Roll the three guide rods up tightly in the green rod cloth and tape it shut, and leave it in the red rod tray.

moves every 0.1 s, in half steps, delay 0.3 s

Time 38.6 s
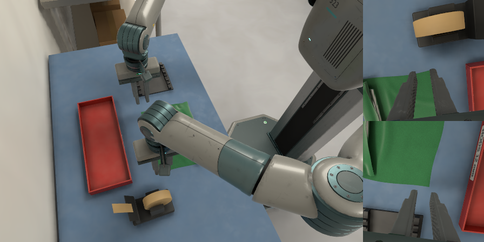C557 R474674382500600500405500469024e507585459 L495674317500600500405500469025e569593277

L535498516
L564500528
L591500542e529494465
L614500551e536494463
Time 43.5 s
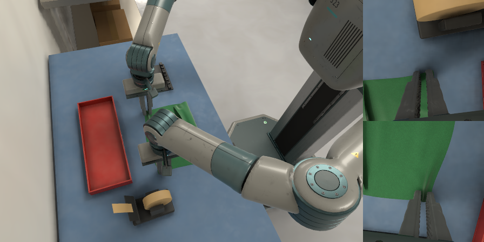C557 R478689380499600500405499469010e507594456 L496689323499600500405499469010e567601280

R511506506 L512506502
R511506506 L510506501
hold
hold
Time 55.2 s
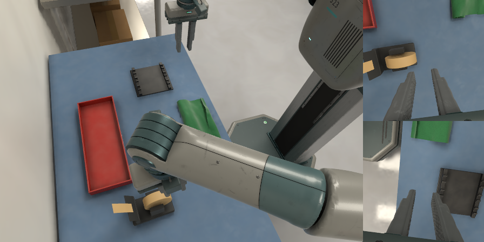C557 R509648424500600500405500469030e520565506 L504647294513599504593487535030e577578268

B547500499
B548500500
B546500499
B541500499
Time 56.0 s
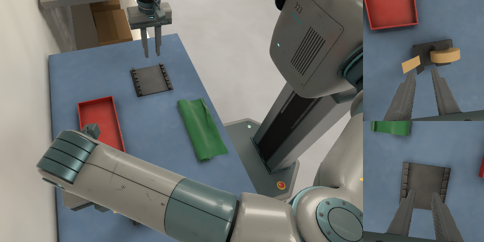C557 R478649414500600500405500470030e489565497 L472647285513599504593486534030e545577258

hold
hold
hold
hold
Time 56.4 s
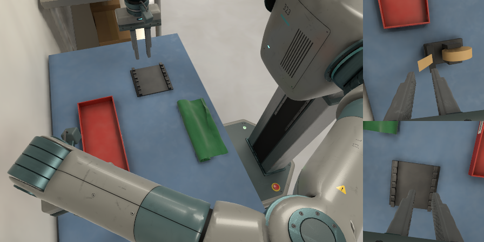C557 R474648413500600500405500470030e486565496 L468647284513599504593487534030e542577257

hold
hold
hold
L499514504504500489500
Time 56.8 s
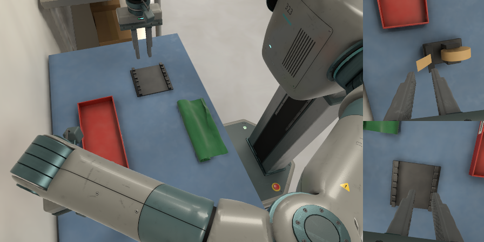C557 R474649413500600500405500470030e486565496 L468647284513599504593486534030e542578257

L494532506508500477500
R500500500 L490548509513498468500
L490552509513498468500
L499548510508498477500
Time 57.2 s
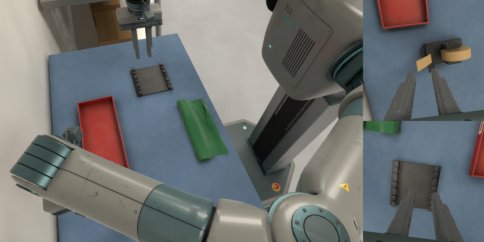C557 R474648413500600500405500470030e486565496 L468648284515599505593484534030e539579260

L508542509504500487500
L515536507
L516532503
L512524502
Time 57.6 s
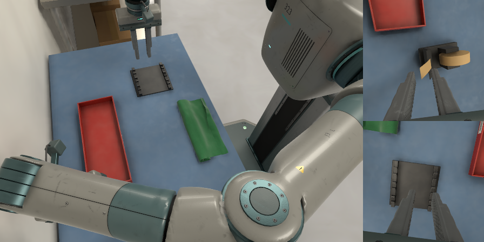C557 R474649413500600500405500470030e486565496 L466656285531594512588467533030e530586268

hold
hold
L502498501500500500470
L502498501
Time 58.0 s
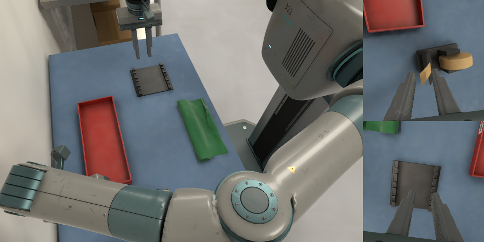C557 R474649413500600500405500470030e486565496 L468661286532594512588466533030e531589268

hold
hold
hold
hold
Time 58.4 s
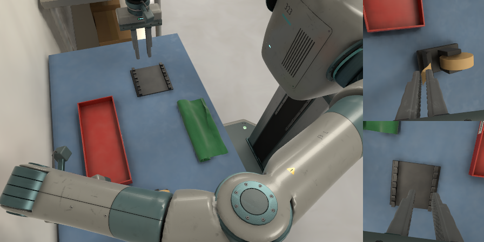C557 R474649413500600500405500470030e486565496 L468662286532594512588466533002e531589268

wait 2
L511490504
L521482507
L528474510499500502500
L532470511
L528460510498500506500
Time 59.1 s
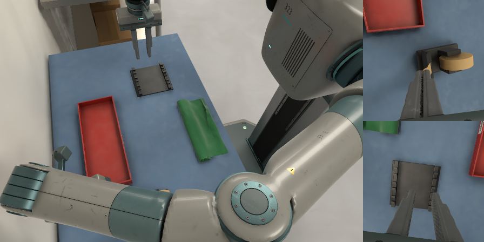C557 R474649413500600500405500470030e486565496 L469661286532594512588466533002e532588267

L523448508497500509500
L515432505495500515500
L508420503493500521500
L504422501493500521500
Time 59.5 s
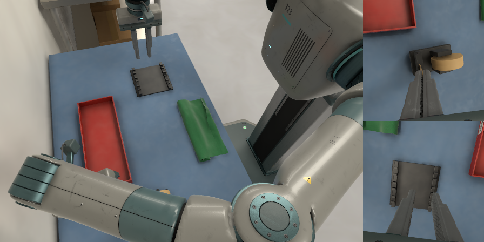C557 R474649413500600500405500470030e486565496 L473656288530595511589468533002e537584262

L504436501494500519500
L502460501
L502480501
hold
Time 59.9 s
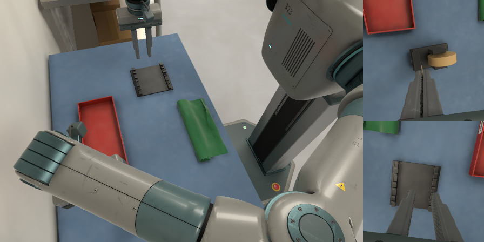C557 R474649413500600500405500470030e486565496 L474644288519598507592480534002e542577257

L502496501499500502500
hold
hold
hold
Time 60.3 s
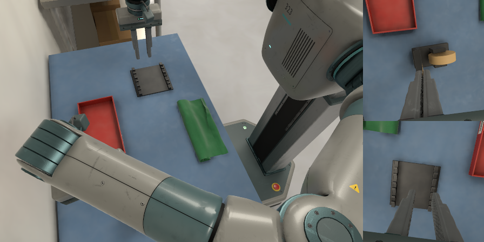C557 R474649413500600500405500470030e486565496 L474642288517598506592482534002e543575256

B496500500
B485500500
B469500500
B455500500
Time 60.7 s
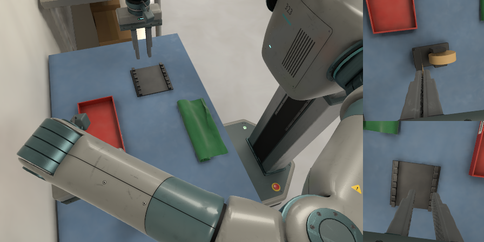C557 R474649413500600500405500470030e487565496 L474642288516598506592483534002e544575256

B445500500
B442500500
B445500500
B454500500
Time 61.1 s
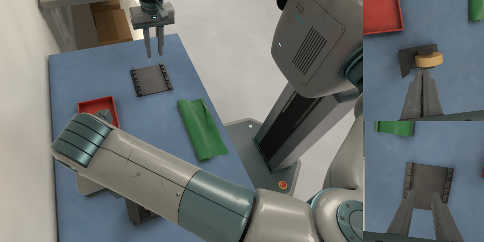C557 R490648418500600500405500470030e502565501 L490641293516599506592483534002e560575261

L494506498 B467500500
B484500500
hold
hold
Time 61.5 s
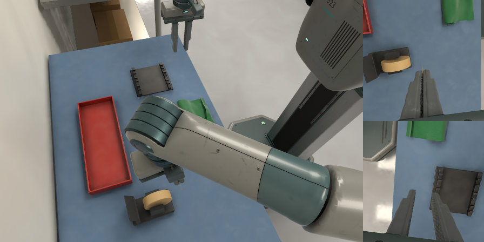C557 R509648424499600500405499470030e521565507 L509641300516599506592483534002e578576267

hold
hold
hold
hold
